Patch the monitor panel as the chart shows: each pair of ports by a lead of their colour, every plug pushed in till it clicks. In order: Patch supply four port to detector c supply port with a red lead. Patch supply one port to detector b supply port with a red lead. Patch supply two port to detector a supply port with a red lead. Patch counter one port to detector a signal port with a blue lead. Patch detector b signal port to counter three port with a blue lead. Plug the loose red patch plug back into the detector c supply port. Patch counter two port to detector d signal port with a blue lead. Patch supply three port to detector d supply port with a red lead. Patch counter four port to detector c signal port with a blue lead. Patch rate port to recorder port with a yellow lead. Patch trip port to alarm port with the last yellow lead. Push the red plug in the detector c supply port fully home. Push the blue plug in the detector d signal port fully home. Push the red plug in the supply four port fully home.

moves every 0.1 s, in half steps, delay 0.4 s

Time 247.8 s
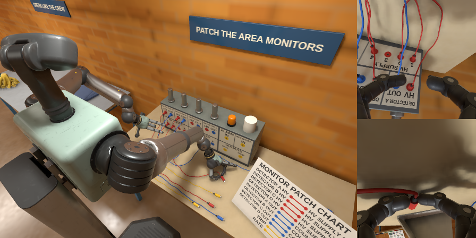C542 R543768408542581459579489560009t500482628i523603629m500509632r477602629e489662387 L437718474529582550410505543027t500523629i523400631m500478630r477397629e361623478

Ri500493506r500493506
Ri500494505r500494505
Rt500507498i500494505m500491494 L498498498
Rt500513494i500494505m500483487 L487496506500498500500
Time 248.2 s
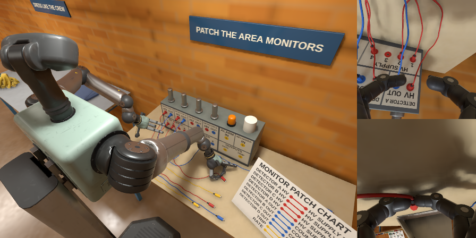C542 R543768408542581460579488560003t500483626i523600632m500504628r477599632e489662387 L437718474529582550410505543027t500523629i523400631m500478630r477397629e361623478

Rt500518490i500493505m500476480r500498501 L474494513500496500500
Ri500493505r500498501 L463492519500494500500
R499504484498502500500t500518490i500492506m500475480r500497502e511498496 L455492522500494500500e450482494
R498500476t500519489i500494505m500474479r500495503e546486496 L452492525500492500500
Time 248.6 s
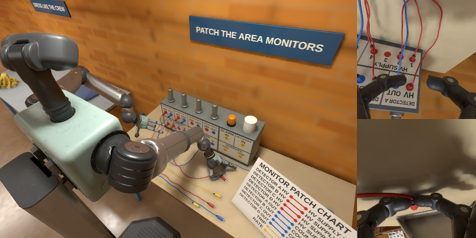C542 R543768409543581460579488560003t500484627i523598634m500504629r477592638e489662387 L436718474529582550410505543027t500523629i523400631m500478630r477397629e361623478

R495488483498498500500r500495503e579466488 L457492524500492500500
R492474487500490502500t500519488i500493505m500473477e600458481 L468492516
R488464492500484502500t500520487m500472475r500497502e585458477 L477492508500496502500
R480458487500478500500e569460476 L484494503
